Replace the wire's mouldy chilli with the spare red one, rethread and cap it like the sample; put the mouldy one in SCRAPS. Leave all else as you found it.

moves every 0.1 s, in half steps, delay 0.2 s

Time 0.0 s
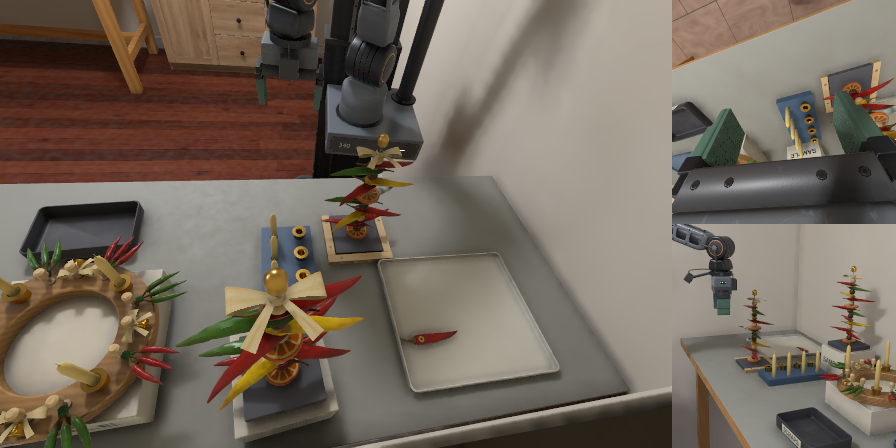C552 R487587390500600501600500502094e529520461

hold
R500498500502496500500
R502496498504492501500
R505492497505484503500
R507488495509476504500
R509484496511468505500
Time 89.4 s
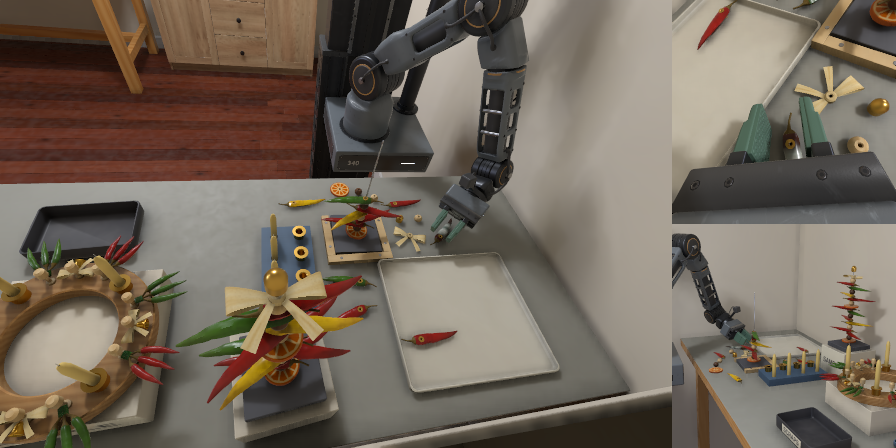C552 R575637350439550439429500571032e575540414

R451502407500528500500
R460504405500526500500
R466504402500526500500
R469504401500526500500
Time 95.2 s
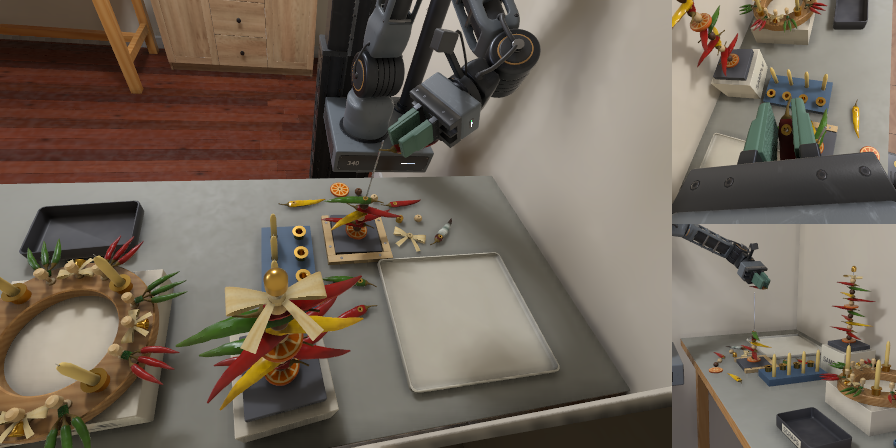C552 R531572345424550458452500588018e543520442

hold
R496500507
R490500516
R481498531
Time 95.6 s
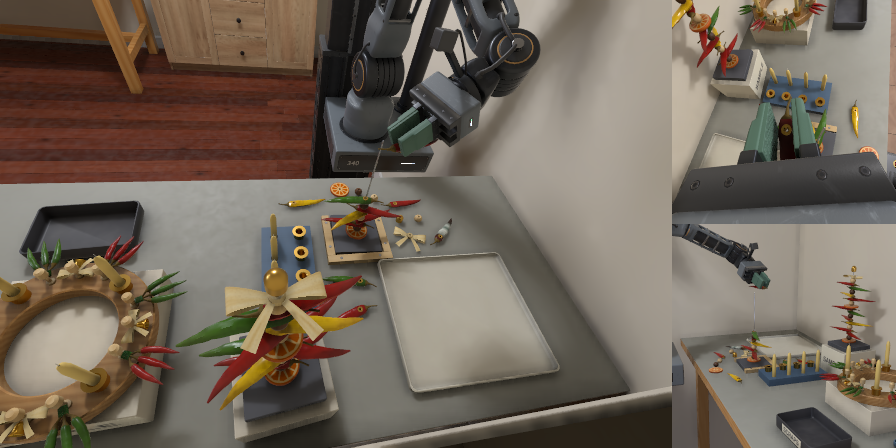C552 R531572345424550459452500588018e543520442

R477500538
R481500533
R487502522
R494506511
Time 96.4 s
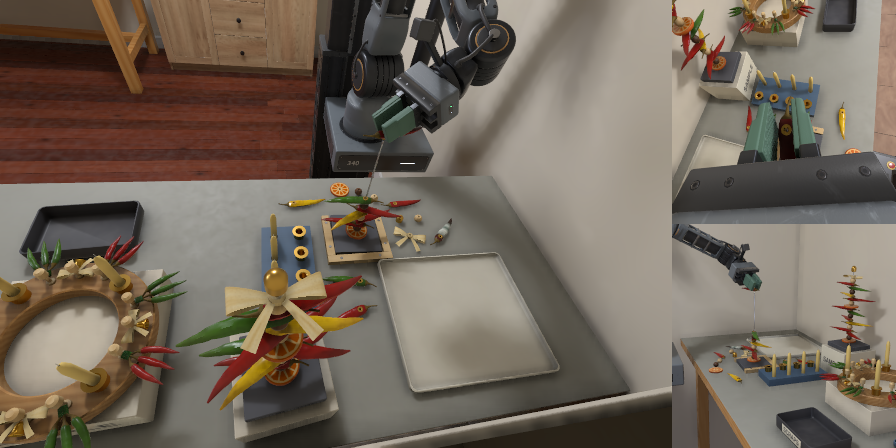C552 R526574354424550459452500588018e540519450

R500572498
R500594498
R500606500
R500606500
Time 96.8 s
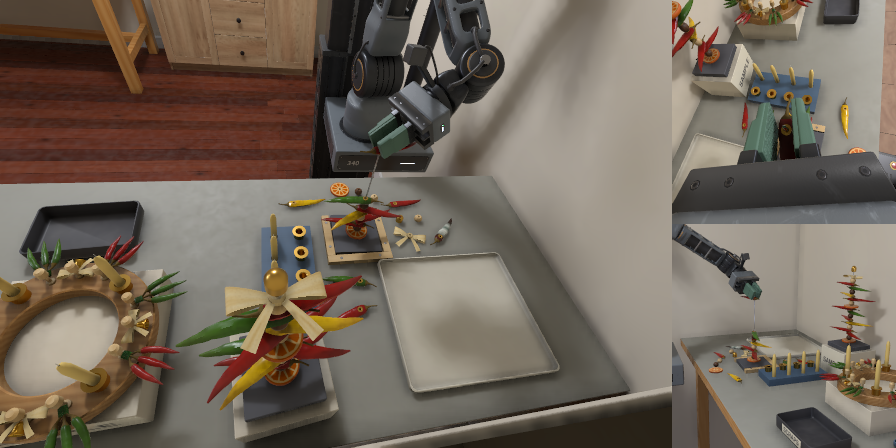C552 R526586354424550459452500588018e542520443

R500598498
R500570498
R500542500500500498514
R500518500
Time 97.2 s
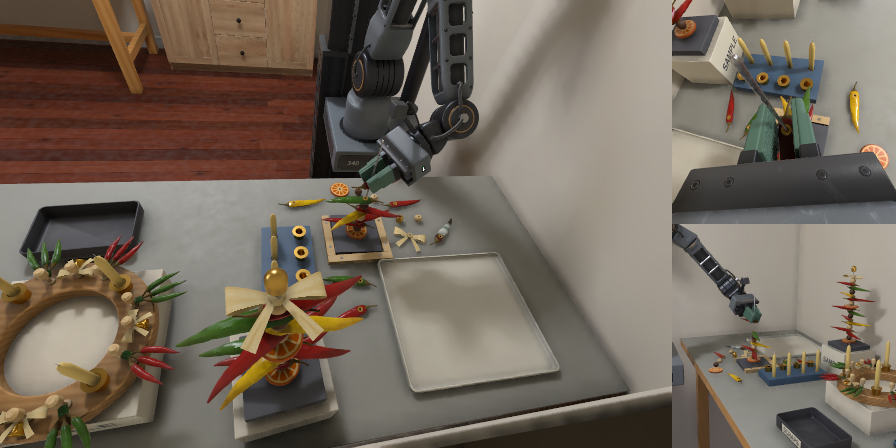C552 R526607354424550459452500588018e546523431

R500506500500500500500
hold
hold
hold
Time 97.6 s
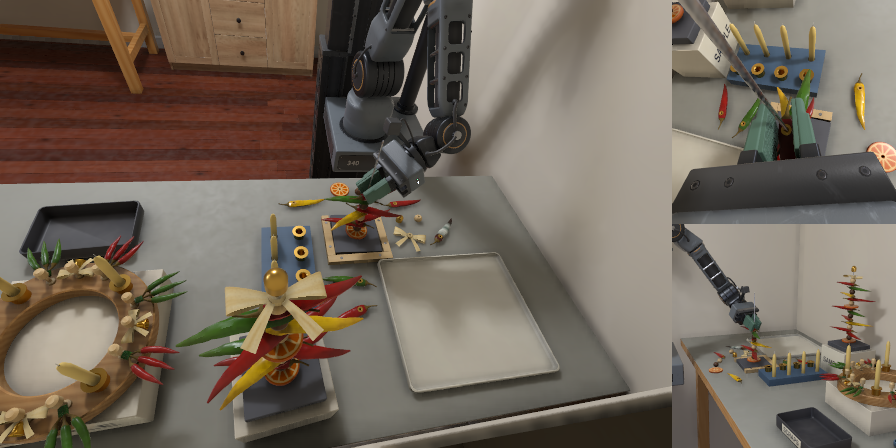C552 R526611354424550459452500588024e547523429

hold
hold
hold
R500486500
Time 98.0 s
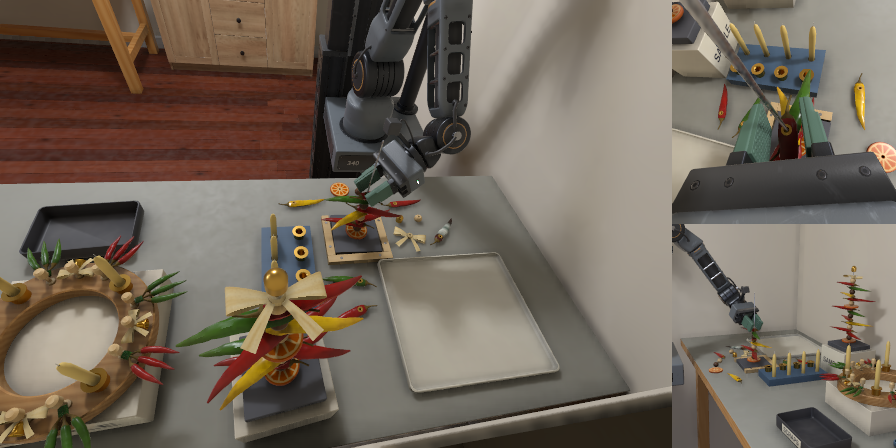C552 R526611354424550459452500588032e547523429

R504470501
R522464511
R542464524500500500531
R555454531500504500500
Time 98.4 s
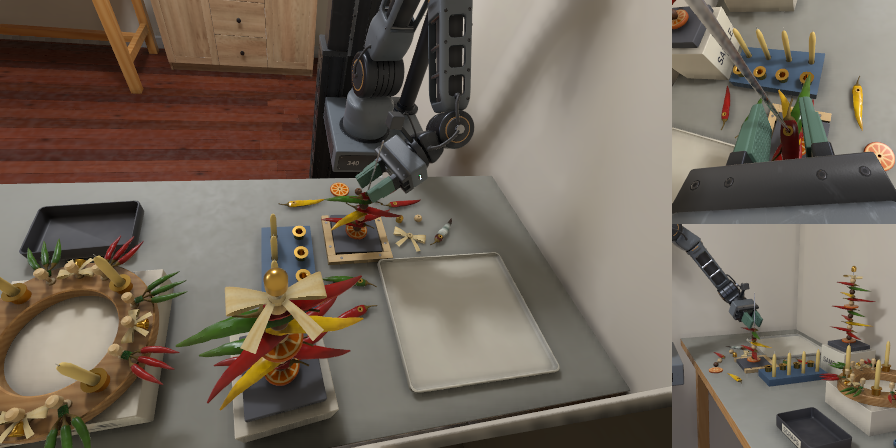C552 R528606355424550459452500588032e546522433

R550444532500510500500
R526444532500516498500
R494458536502524498500
R469496548502530498500
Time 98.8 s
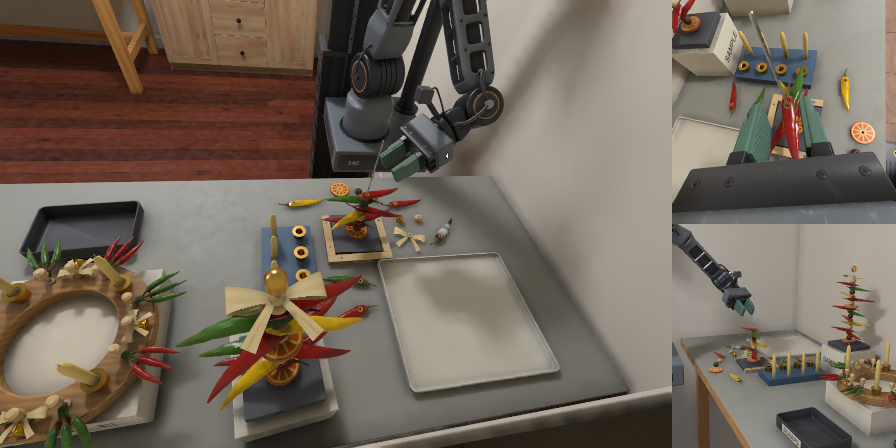C552 R537595362422550463458500591039e545520441

R456536562500532498500
R452560569500532498500
R454570570501530496500
R459578565501528496500
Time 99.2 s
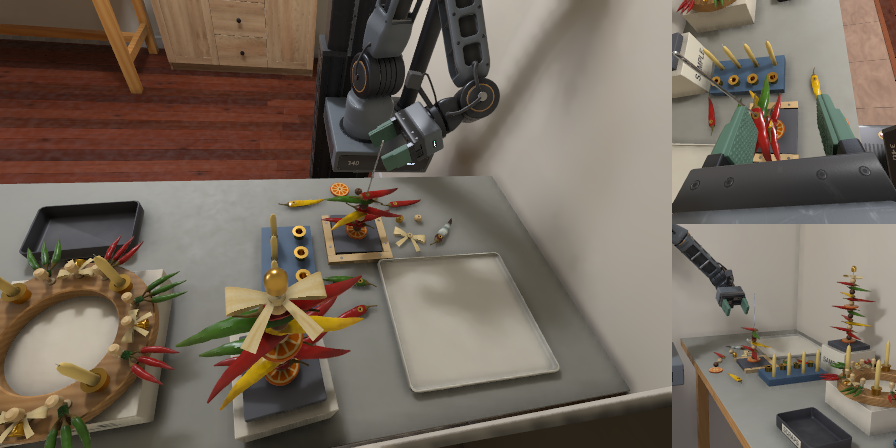C552 R529600374416552482479500598063e544520442

R462582559500526498500
R466586552500526498500
R471590547500526498500
R478592536500524498500
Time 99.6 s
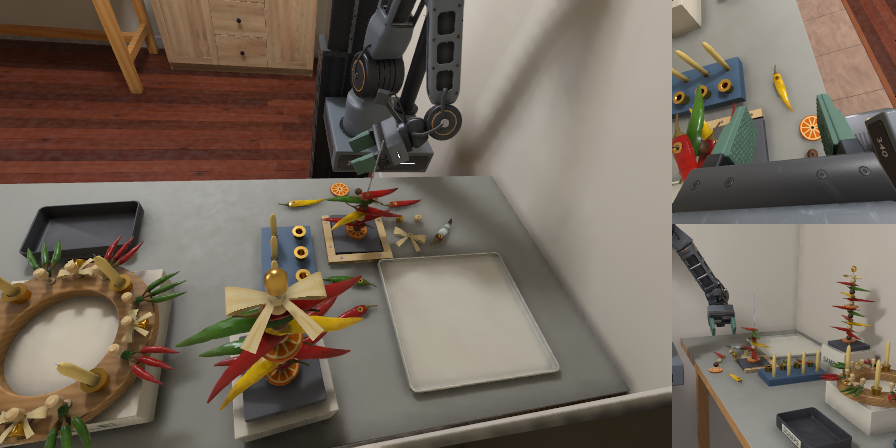C552 R521617387415553499499501600063e546522434

R484590525500522498500
R493570515500516498500
R498546508500508498500
R500520502500504498500
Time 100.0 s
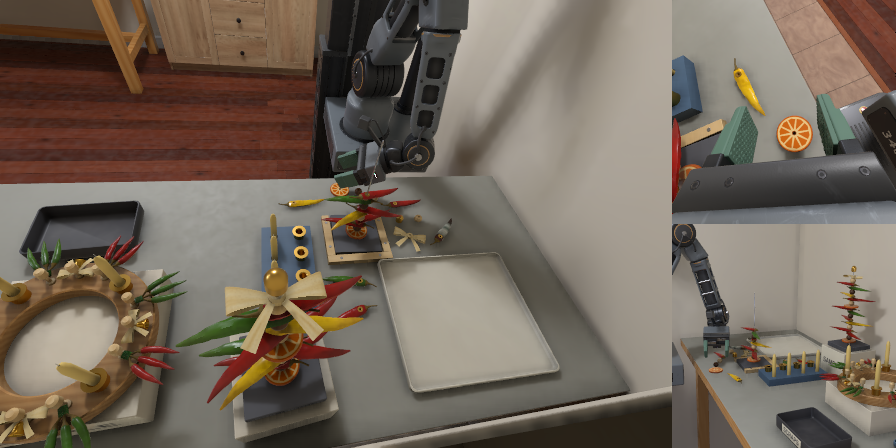C552 R517636393417554512515500599063e550529416

R500506498
R500500498
hold
R500502500
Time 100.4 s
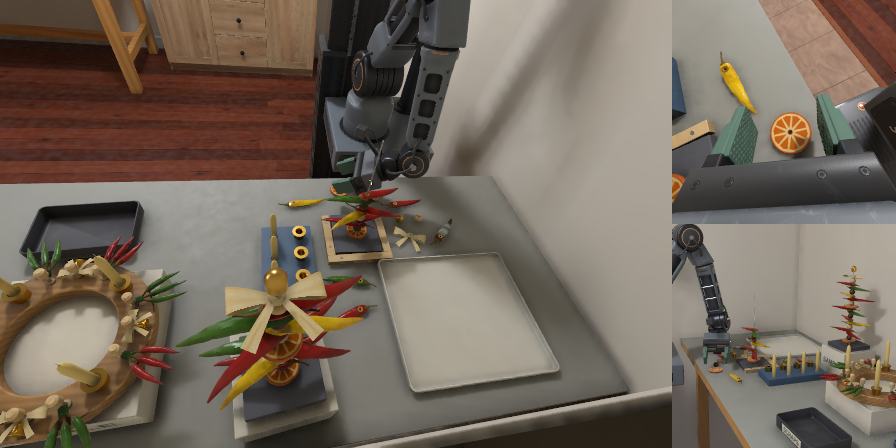C552 R517638393417554514517500599063e550531413

R500512500
R500524500
R500530500
R500528500
R500518500
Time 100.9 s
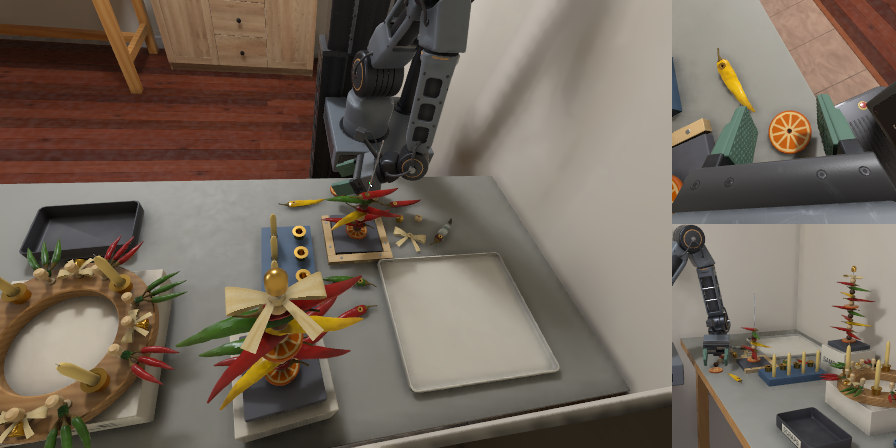C552 R517642393417554514516500599063e552534409

hold
hold
R500500500500500500483
hold
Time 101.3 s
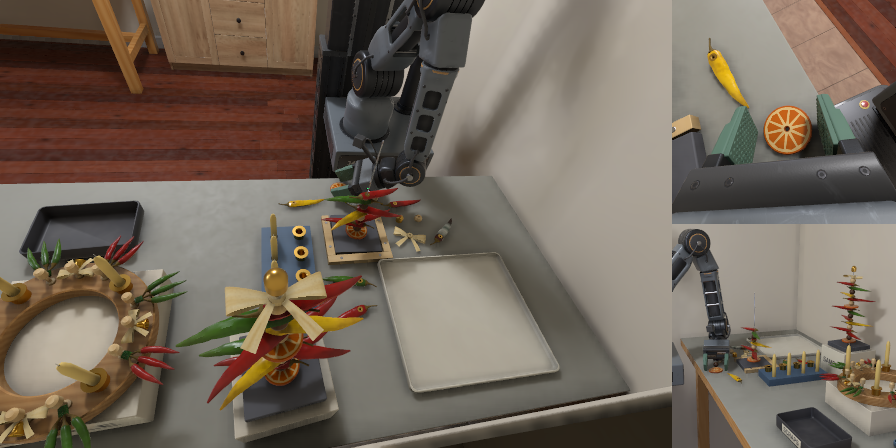C552 R517645393417554514516500599063e552536407

hold
hold
hold
hold
hold
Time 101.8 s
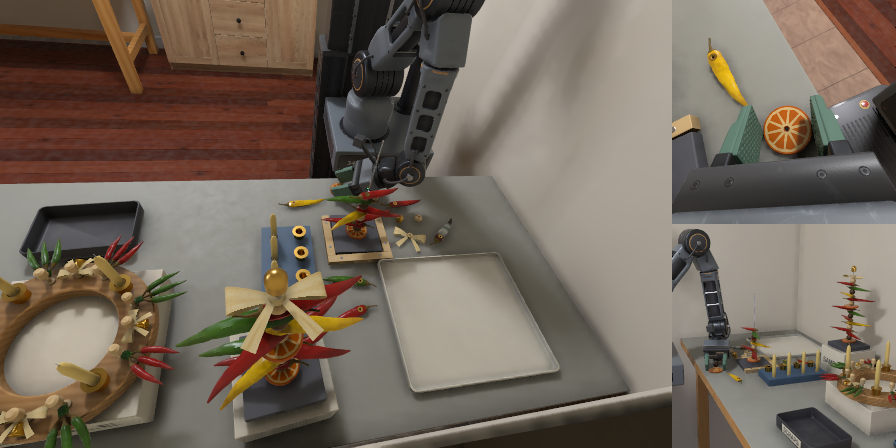C552 R517645393417554514516500599049e552536407

hold
R500484500500498500500
R500464498500494500500
R501434494500490500500
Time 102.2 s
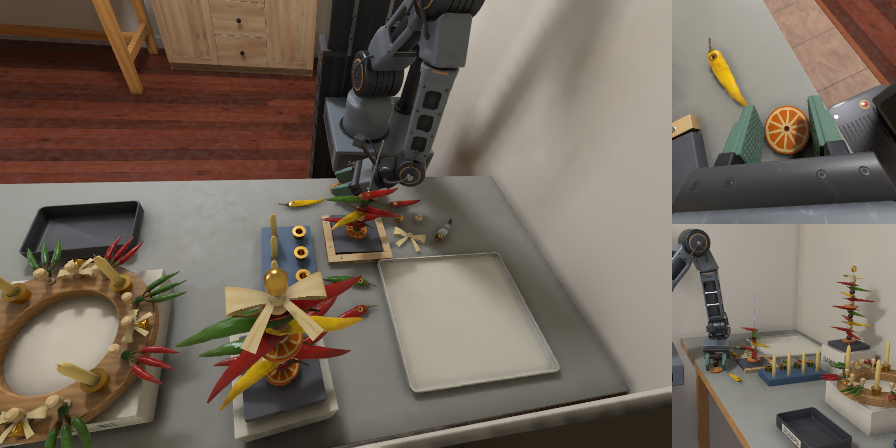C552 R517644393417554513516500599047e552535408

R503410488500486500500
R506396483500486500500
R507394477500484500500
R511394470500482502500
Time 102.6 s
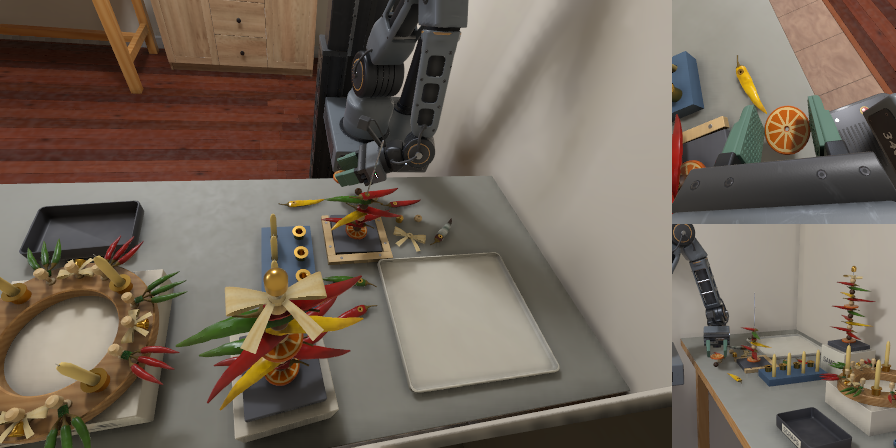C552 R518626391417555506507500600048e547524426

R512394464500482502500
R513398458500482500500
R515400452500482500500
R518402449500482502500
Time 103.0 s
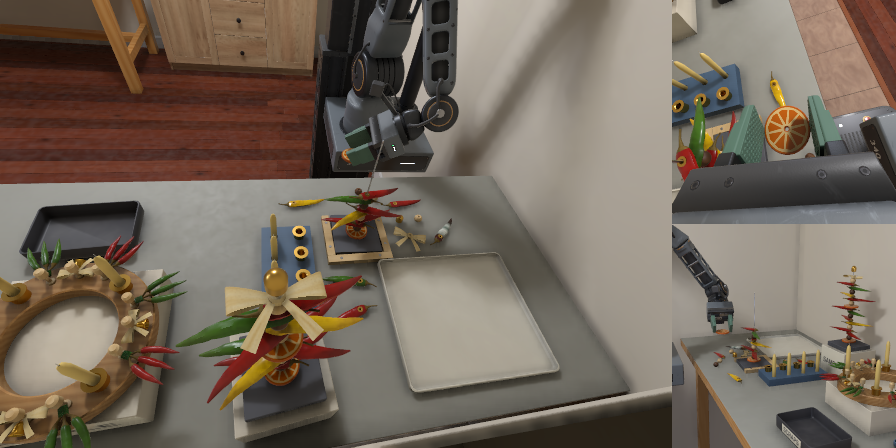C552 R520604383417555495494500600048e542520445

R520402445500482502500
R521404441500482502500
R522408439500482502500
R522412437500482500500
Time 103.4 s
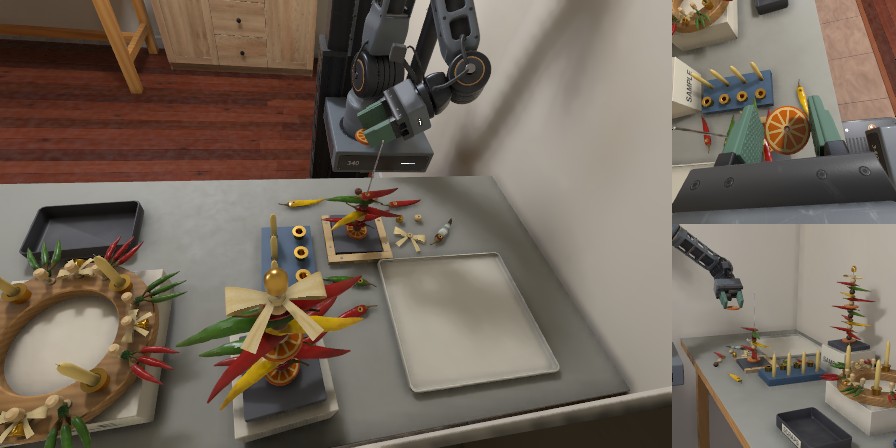C552 R524584372418555484481500598048e540519452

R525412434500480500500
R526416430500478502500
R527424426500474502500
R528450420498470500500
